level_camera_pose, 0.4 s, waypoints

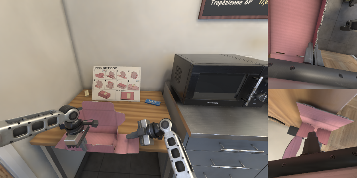R -24 471 387, -82 53 20, 11 50 -86, 0. L -236 492 341, 12 99 -1, -6 -1 -100, 1. Base. Camera 521, 0 45 89, 100 0 0
R494618347418553520511550414000 L441623335512599499494499400001 B500500500

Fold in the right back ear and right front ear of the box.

R493619333415543531527585454000 L441623335510599499493500400000
